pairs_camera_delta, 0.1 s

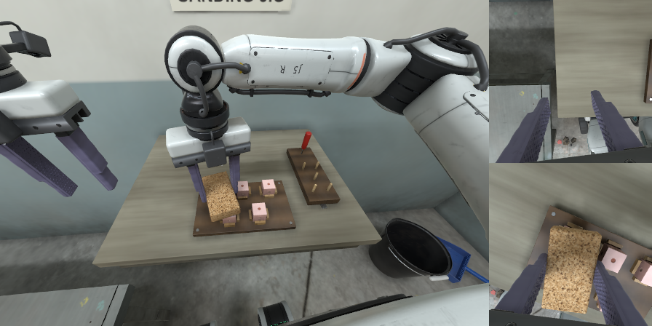R -58 64 374, -1 72 70, 94 -23 24, 61. L -280 38 293, 0 72 69, 98 -14 15, 57. Base. Head -12 44. Camera 369, 0 -72 -69

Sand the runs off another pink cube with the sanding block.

R: position x=+7 y=+18 z=-3 rotation rx=-0.6 ry=+0.4 rz=-0.2 grip=-30 | L: position x=+0 y=+0 z=+0 | base forward=+0 left=+0 turn_left=+0.0
